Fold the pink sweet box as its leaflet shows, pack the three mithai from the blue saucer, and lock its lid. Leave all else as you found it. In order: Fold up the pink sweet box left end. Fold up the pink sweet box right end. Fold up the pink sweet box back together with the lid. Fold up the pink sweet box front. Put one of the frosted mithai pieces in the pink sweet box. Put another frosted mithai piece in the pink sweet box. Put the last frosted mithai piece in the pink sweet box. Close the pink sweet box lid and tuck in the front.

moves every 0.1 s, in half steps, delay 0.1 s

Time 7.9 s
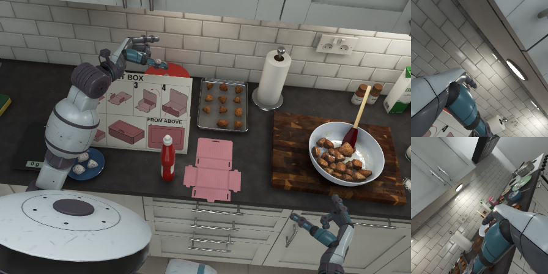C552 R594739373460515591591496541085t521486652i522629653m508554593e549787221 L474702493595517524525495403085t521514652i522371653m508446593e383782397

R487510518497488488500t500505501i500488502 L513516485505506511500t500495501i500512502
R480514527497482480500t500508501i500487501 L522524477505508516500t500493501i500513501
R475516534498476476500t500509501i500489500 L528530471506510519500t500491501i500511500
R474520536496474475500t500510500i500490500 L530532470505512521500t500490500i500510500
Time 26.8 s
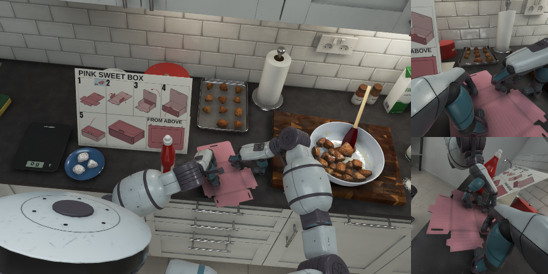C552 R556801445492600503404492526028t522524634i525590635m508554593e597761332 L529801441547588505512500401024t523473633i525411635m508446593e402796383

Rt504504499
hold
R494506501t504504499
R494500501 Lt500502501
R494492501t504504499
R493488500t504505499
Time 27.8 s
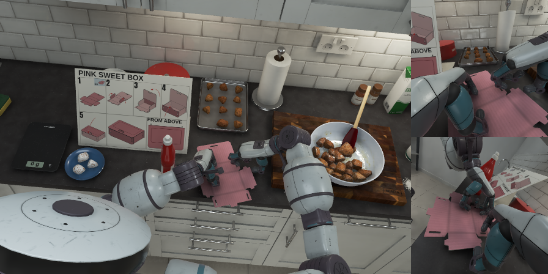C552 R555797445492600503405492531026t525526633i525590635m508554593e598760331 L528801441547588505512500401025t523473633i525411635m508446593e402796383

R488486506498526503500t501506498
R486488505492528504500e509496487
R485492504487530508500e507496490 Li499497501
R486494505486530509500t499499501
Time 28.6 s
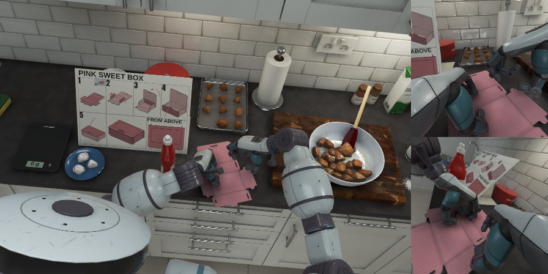C552 R550792446483598490426494567024t524528633i525590635m508554593e600759328 L528801441547588506511500401025t524473633i525410635m508446593e402796383

R484508498482528514500
R481512499483528517500
R480516497483528517500
R482520497485526517500
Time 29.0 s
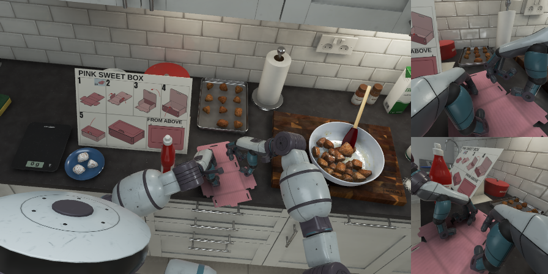C552 R546794445469593481443497582025t524527633i525590635m508554593e599761326 L528801441547588505511500401025t524473633i525410635m508446593e402796383

R485524497488524516500
R487526498492516511500
R487526498
R493522500
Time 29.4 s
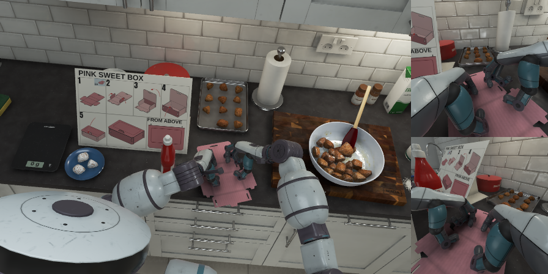C552 R541798444458588479455500589025t524527633i525590635m508554593e598765323 L528801441547588505511500401025t524473633i525410635m508446593e402796383

R497520500
R500512500
R500508500 Li500498502
hold
Ri500499501
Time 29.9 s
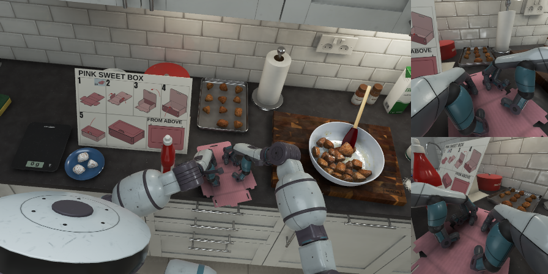C552 R541801444458588480455499589025t524527633i525590635m508554593e597766322 L528801441547588506511500401025t525473633i525410635m508446593e402796383

Rt499499500 Lt499501501i499498502
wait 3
Rt499500501
hold
hold
Ri500501501
hold
L502512501
L497496500
L491480499499502502500
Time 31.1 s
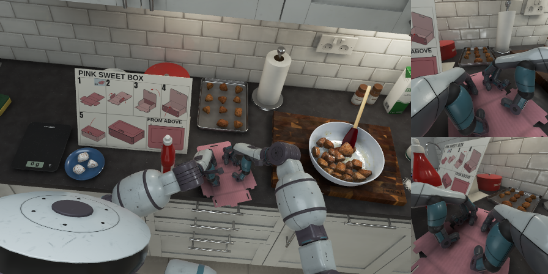C552 R541801444458588480456499590025t524527633i525589635m508554593e597766322 L528801441547588506511500401025t524474634i525410636m508446593e402796383

L485470497501510508500t500499500i500499500
Ri499501501 L484470495503520517500t500499499i500501498e486468539
L482478494503526522500i500502498
L482486494503528522500
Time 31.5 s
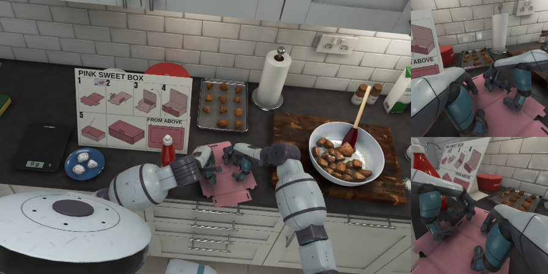C552 R541801444458588480455499590025t524527633i525589635m508554593e597766322 L525795440540592503502502400025t524473634i525409635m508446593e400793387

L486492492501528518500i500501500
L490494493498528513500
L493498492496526512500
Ri500502500 L494498495496524512500
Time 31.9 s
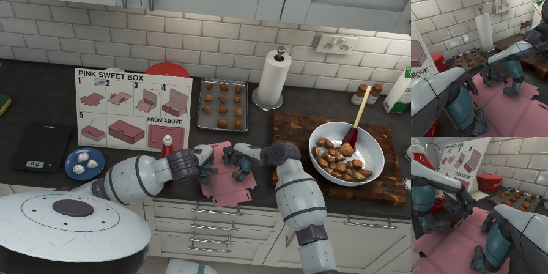C552 R541801444458588480455499590025t524527633i525589635m508554593e597766322 L521793438528596497481502402024t524473633i525410635m508446593e396787394

L497500498498516506500
hold
Ri499502501
hold
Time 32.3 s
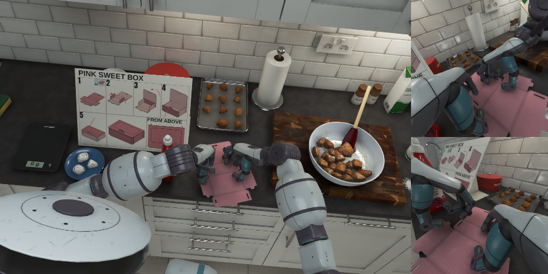C552 R541801444458588479455499590025t524527633i525590635m508554593e597766322 L521793437523597494472500404024t524473633i525411635m508446593e394784397

Rt498499500
Ri499501501
L502502501
L503502502
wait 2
L500502500
hold
Ri499502502 L496502499502506504500
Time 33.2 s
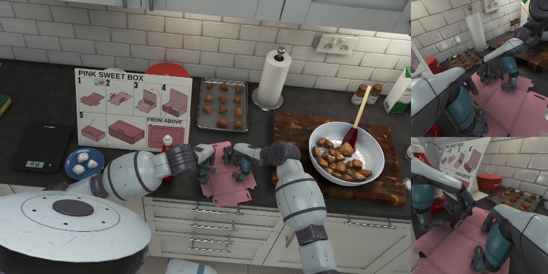C552 R541801444458588480456499590025t524526633i525589635m508554593e597766322 L521793437524597493472500404024t524473633i525411635m508446593e394784397

Rt498500501 L488500499507514510500e483482517
L482500497512520514500e475476521
Rt499500501 L481500496514522515500e474476518
L480500493515522513500e475478517
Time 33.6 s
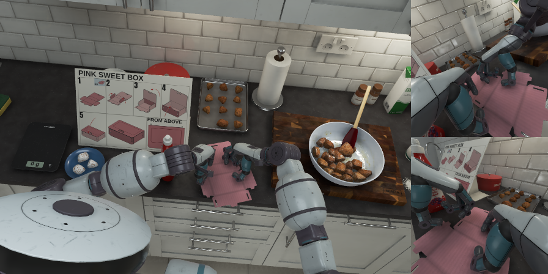C552 R541801444458588480456499590025t524527633i525589635m508554593e597766322 L518793437517599497463503407024t524473633i525411635m508446593e391781399

Ri499502501 L481500496515522513500
L484508495511524513500
L489510495505526506500
L491518491502526504500
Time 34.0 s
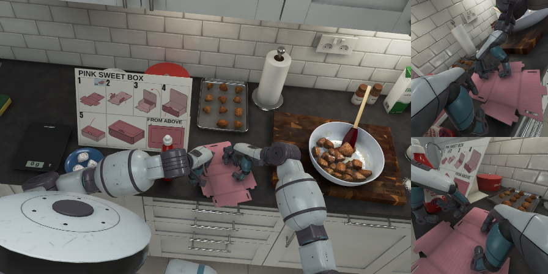C552 R541800444458588480455499590025t524527634i525590635m508554593e597766322 L514793436507600506447509416024t524473633i525411635m508446593e386776403

L492520494500526503500
L494524498500520503500
L500530500500510500500
Rt499500500i499502500 L510528503
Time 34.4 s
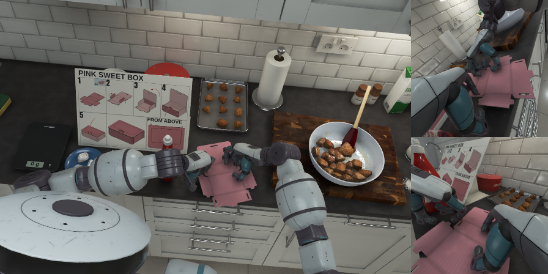C552 R541800444458588480455499590025t524527634i525590635m508554593e597766322 L512797434505600507433508427024t524473633i525411635m508446593e380775403

L519516504
L521500508498494499500
L515492511497482498500e526504502
L510490510496472495500e527508497
